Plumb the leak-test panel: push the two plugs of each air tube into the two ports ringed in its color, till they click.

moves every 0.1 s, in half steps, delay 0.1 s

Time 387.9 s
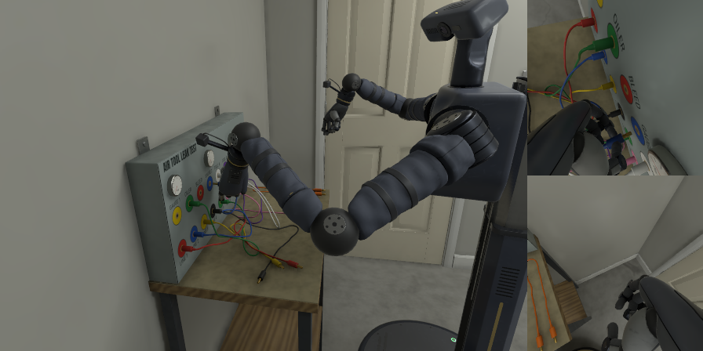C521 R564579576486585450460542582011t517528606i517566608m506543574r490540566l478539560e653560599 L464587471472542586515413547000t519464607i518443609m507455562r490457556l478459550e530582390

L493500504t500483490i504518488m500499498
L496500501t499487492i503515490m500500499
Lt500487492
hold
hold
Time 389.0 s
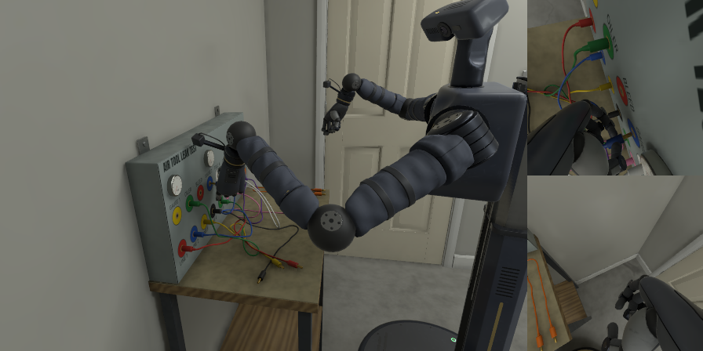C521 R564579576486585450460542582011t517528606i517566608m506543574r490540566l478539560e653560599 L463587472473545585510413549001t518465607i519443609m507455562r489456556l477458551e529581393

L496500501
L494498500
L493498502
L493500502
L493500502
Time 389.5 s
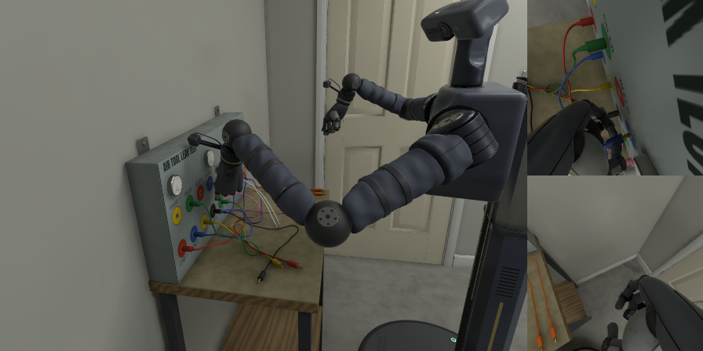C521 R564579576486585450460542582011t517528606i517566608m506543574r490540566l478539560e653560599 L462587472473546585508413549001t518465606i519443609m507455562r489456556l477458551e528580395

L493498499499498501500t501484491i503517489l501500500
L490496496500496503500t502481489i504520486
L490496493t503479486i505522483
L490496493501494501500t504476484i506524481
L490496496500484500500t504474481i506526478
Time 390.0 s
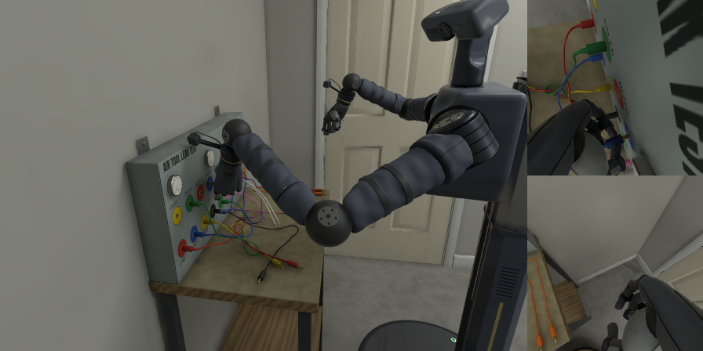C521 R565579576486585450460542582011t517528606i517566608m506543574r490540566l478539560e653560599 L461587471470545584508413549001t518465606i518443609m507455562r490456556l478458551e528580394

L489496497497474500500t504472479i507527478
L487496499497470500500
L484494499497472500500i507527477
L479494499
L475496500
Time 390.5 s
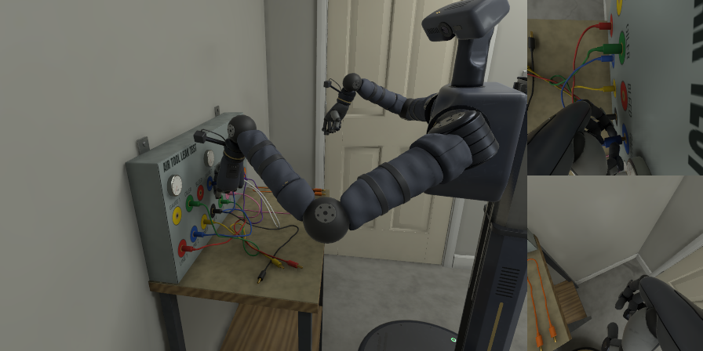C521 R565579576486585450460542582011t517528606i517566608m506543574r490540566l478539560e653560599 L459586471455548575497415552000t514463606i518441609m507455562r490456556l478458551e527580398

L475496500501500499500
L475496500501502499500
hold
L479500499
L483498500
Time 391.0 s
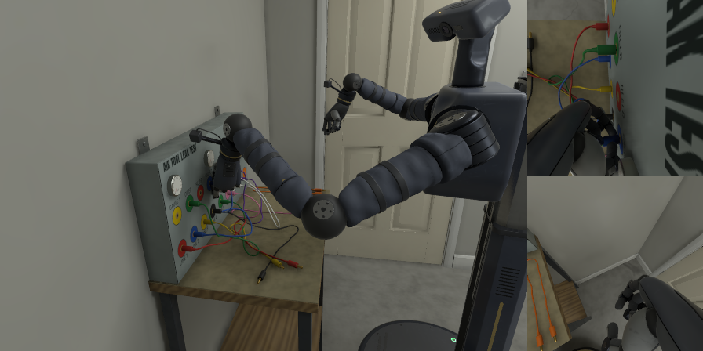C521 R565579576486585450460542582011t517528606i517566608m506543574r490540566l478539560e653560599 L457586472456548576496415552000t513462605i518440609m507455562r490456556l478458551e526579399

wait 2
L490498499500500500500t508476482i507529477m500500501
L496500499t507482488i505524483m500501503r500501502l500501501
L500500500t505496498i502508493m500501506r500503506l501501503
L503498497t504508502i500496498m500501509r500502506l501502507
L507494490500502500500t504510503i499494499m500499507l501501505
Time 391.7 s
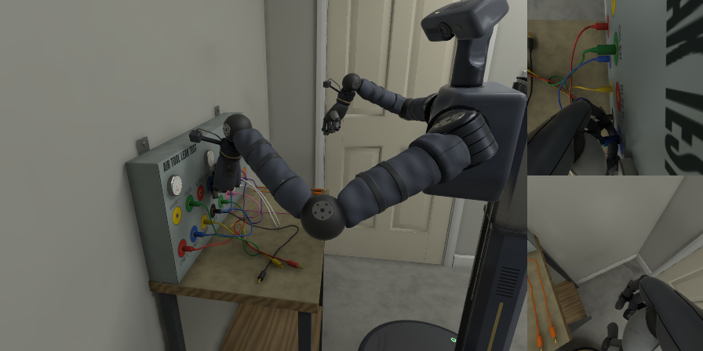C521 R564579576486585450460542582011t517528606i517566608m506543574r490540566l478539560e653560599 L457586471456548576496415552000t515463605i518440609m507456566r490459559l478460553e526579399

L514488480499506499500t503511503i499493499m500500506r500500503
L532482461494518500500t500505500r500500504l500500502e507490456
L547478446492532500500t500501499i500499500r500500504e511484438
L554482441487548502500t499499499l500500502
L556486448483560503500r500501501
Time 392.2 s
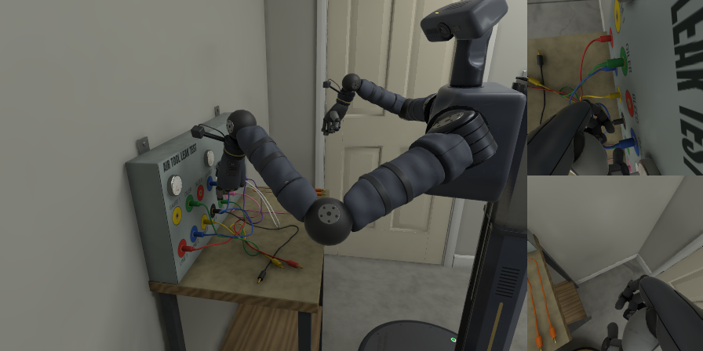C521 R564579576486585450460542582011t517528606i517566608m506543574r490540566l478539560e653561599 L466582462470552580506417556013t518472607i517433607m507456574r490459566l478461558e529577387

L553490457482564504500i500501500l501500501
L550492465483566506500e512466448
L548496468483566509500e514468452
L543498470485566510500e512478464
L541502473486566511500
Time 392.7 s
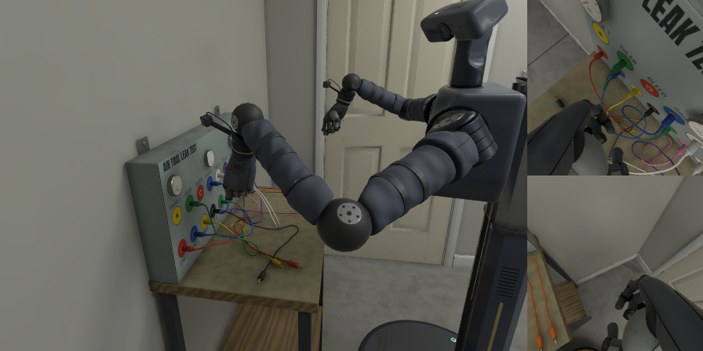C521 R564579576486585450460542582011t517528606i517566608m506543574r490540566l478539560e653561599 L482580451515565575545428553012t517472607i518434608m507456574r490460566l479461559e532570374

L535504476489566514500
L534508477490566516500
L532508478492566517500
L528510480495566517500
L525512480497566517500
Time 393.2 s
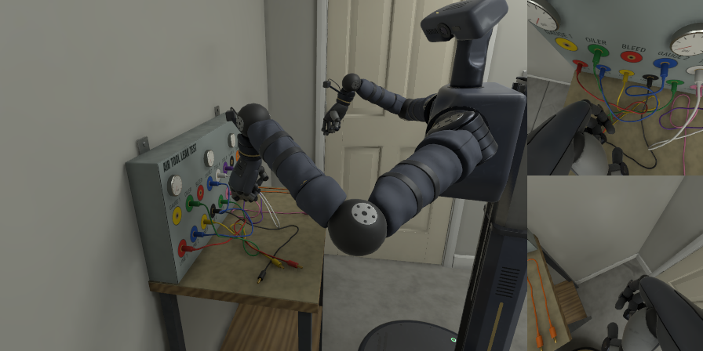C521 R564579576486585450460542582011t517528606i517566608m506543574r490540566l478539560e653561599 L492583444544575549579441519012t517472607i518434608m507456574r490460566l479461559e536568368

L524514481499566518500
L522516483500566520500
L520518483503564517500
L518518481506564517500
L517520483509566517500
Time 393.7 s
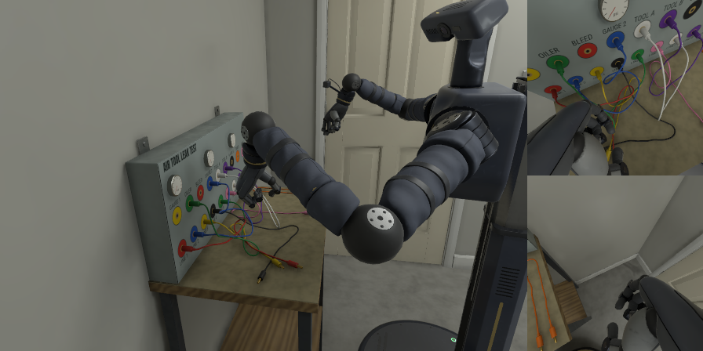C521 R564579576486585450460542582011t517528606i517566608m506543574r490540566l478539560e653561599 L499587438552584518583456467012t517472607i518434608m507456574r490460566l479461559e541568362

L515522484509566517500
L514524486510564515500
L513524487513566513500
L511526486514566511500
L511526486516566510500
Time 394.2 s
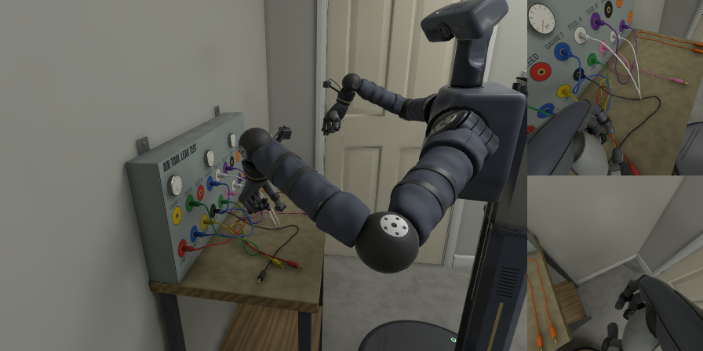C521 R564579576486585450460542582011t517528606i517566608m506543574r490540566l478539560e653561599 L502594433544590497552472419012t517472607i518434608m507456574r490460566l479461559e544571360

L513528487516566507500
L513532487517566505500
L511536486520566503500
L511540486518564501500
L513550487516562498500
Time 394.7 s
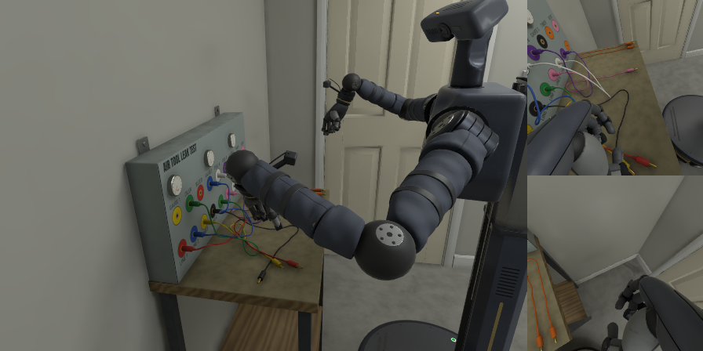C521 R564579576486585450460542582011t517528606i517566608m506543574r490540566l478539560e653561599 L505603429534593489495490401012t517472607i518434608m507456574r490460566l479461559e543577363

L511556489514558497500
L507552493511542497500
L504544496507522498500
L503526497503508500500
hold
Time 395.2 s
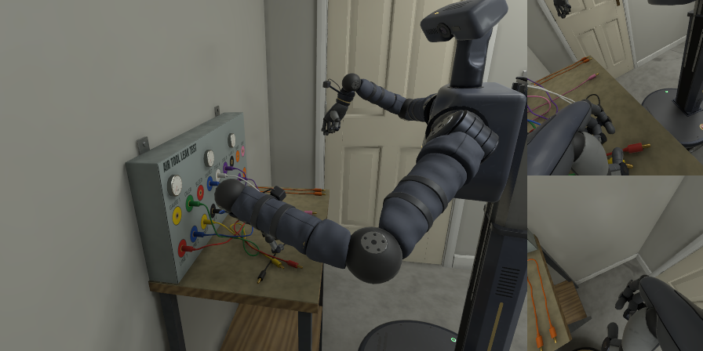C521 R564579576486585450460542582011t517528606i517566608m506543574r490540566l478539560e653561599 L507616426531594486459500409012t517472607i518434608m507456574r490460566l479461559e542582368

hold
hold
L506508497
L513520493499500499500
L515532490
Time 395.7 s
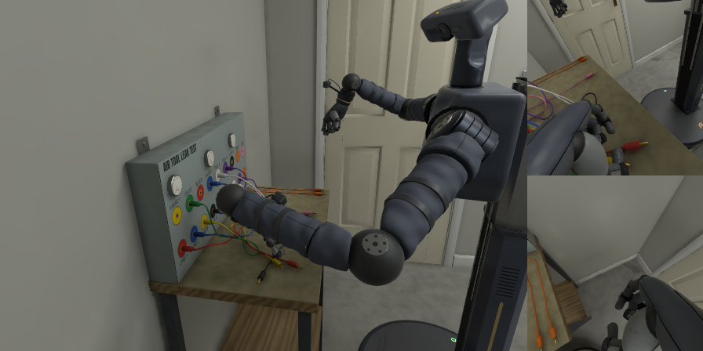C521 R564579576486585450460542582011t517528606i517566608m506543574r490540566l478539560e653561599 L509618426531594486458500409012t517472607i518434608m507456574r490460566l479461559e544583367

L515538490
L513536493499500499500
L508528497
L504522499
L501516499
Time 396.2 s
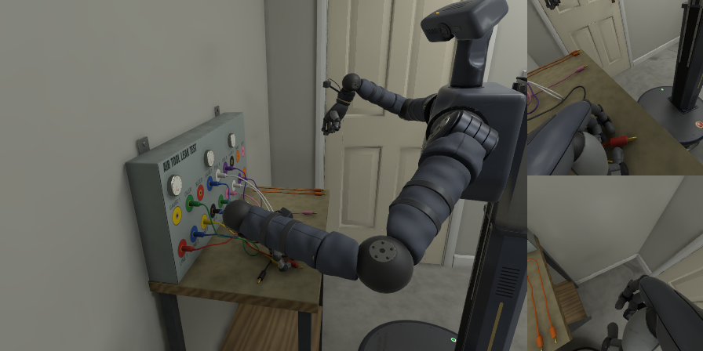C521 R564579576486585450460542582011t517528606i517566608m506543574r490540566l478539560e653561599 L511627424532593485458500409012t517472607i518434608m507456574r490460566l479461559e546585366

L500508500
hold
hold
Lt500496500i500504500
Li500505500
hold
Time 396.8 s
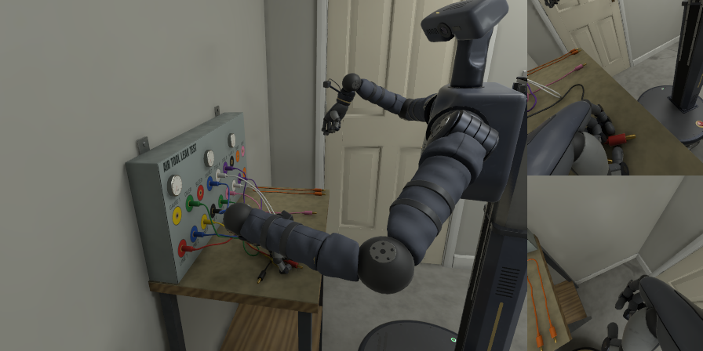C521 R564579576486585450460542582011t517528606i517566608m506543574r490540566l478539560e653561599 L511628424532594485458499409010t518471606i518436608m507456574r490460566l479461559e546585366

Lt500497500i501505500
Li501504500
Lt499498500i500504500
Lt500498499i501503499
Lt501488494i502512493m500500498r500500497l500500498
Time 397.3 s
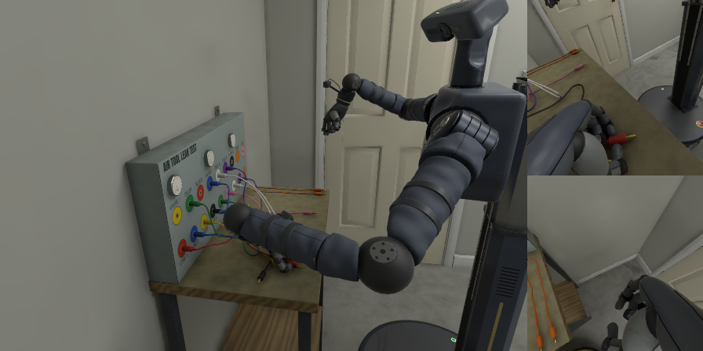C521 R564579576486585450460542582011t517528606i517566608m506543574r490540566l478539560e653561599 L511628424532594485458500409004t518468606i518442608m507456574r490460566l479461559e546585366

Lt502479487i504519486m500500497
Lt503477486i505520485l501500497
L500498500i505520487m500500497r500500497
L500486500t502482491i504517491m500500497l501499498
L499468501t501486494i503513494m500500497r500500497l500500498e494482494
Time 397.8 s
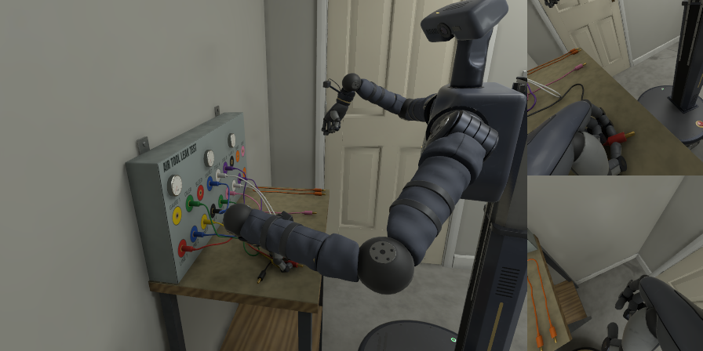C521 R564579576486585450460542582011t517528606i517566608m506543574r490540566l478539560e653561599 L511628424532593485458500409000t518465605i519443606m507456570r490460562l479461556e546585366

L496448501499494501500t501490495i502510495m500500497r500500497l500500498
L496432501496486501500m500500497l500500498
L492410506490472502500t501489494i502511494m500500497r500499497l500499498
L486396509484456502500
L482406513483444500500m500500497r500499498l500499498
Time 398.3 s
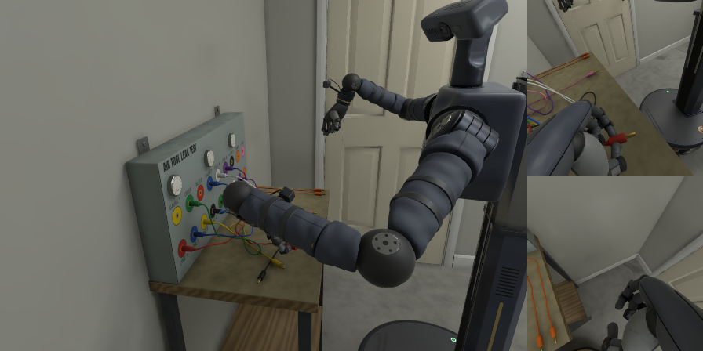C521 R564579576486585450460542582011t517528606i517566608m506543574r490540566l478539560e653561599 L510609425533593485473494404001t518466606i518443608m507456565r490460558l478460553e545576362

L480428514482438499500
L480448514482434496500m500499498r500499499l500499499
L479462516482434493500t501488494i503512493
L480470517481436490500r500499499
L479476519483436489500t500489495i502511494r500499499
